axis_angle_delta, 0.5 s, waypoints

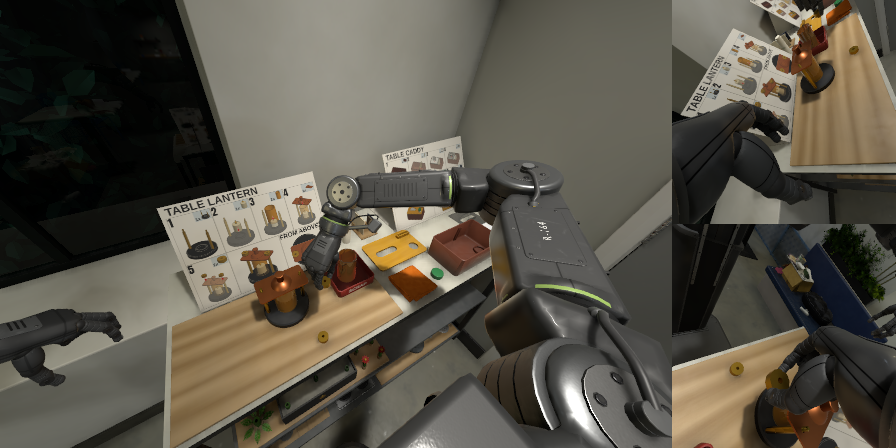R 407 -170 168, 1 0 -100, -46 89 0, 10, tips 13 24 104, 13 56 105, 5 37 54, -8 34 48, -18 34 44. L 439 234 206, 0 0 -100, -52 86 0, 60, tips 13 -3 105, 20 -76 105, 5 -76 105, -9 -34 55, -18 -33 50. Base. Camera 127 -42 591, 67 -37 -64, -49 -87 0

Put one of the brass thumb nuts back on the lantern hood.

right position: 7.3 12.4 0.9; rotation: -0.01 0.03 1.00 18.2; gripper: 0.0; thumb: 0.1 1.5 -0.4; index: 0.1 -1.4 -0.4; middle: 0.0 0.1 0.0; ring: -0.1 0.2 -0.1; little: 0.0 0.0 0.0
left position: 0.1 0.1 0.0; rotation: -0.01 0.14 0.99 0.5; gripper: 6.1; thumb: 0.0 0.0 0.0; index: 0.0 0.0 0.0; middle: 0.0 0.0 -0.1; ring: 0.0 0.0 -0.1; little: 0.0 0.0 0.0
base: 0.0 0.0 0.0
